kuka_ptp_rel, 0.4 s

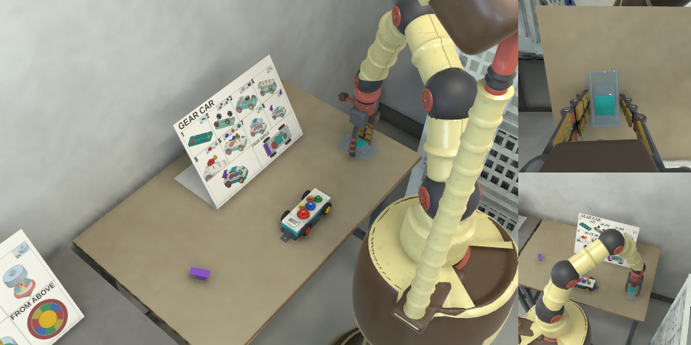R joints 39 27 38 90 1 25 139, 446 -333 27, -1 1 -100, -3 100 1, 58. Torso joints 279. Base. Camera -193 903 1446, 43 -50 -75, -76 -64 -1

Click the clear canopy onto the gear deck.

PTP_REL {A1 -0.30, A2 -3.62, A3 -1.01, A4 2.08, A5 -0.08, A6 2.63, A7 -0.11}
GRIP(47.1)
